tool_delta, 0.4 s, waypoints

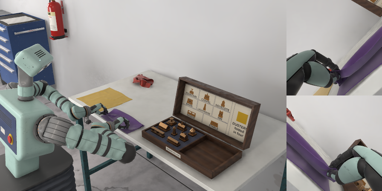R -118 924 1526, 50 75 44, 56 -66 49, 0, tips 14 38 103, 17 46 104, 4 41 103. L -252 926 1692, 51 74 44, -56 67 -48, 0, tips 14 -42 101, 19 -47 105, 3 -38 103. Base. Camera 953, -1 43 90, 100 3 0

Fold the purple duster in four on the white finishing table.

R500498497500500500515t499484502i501509501m499515503 L500502497500500500512t498520503i498494500m500485502
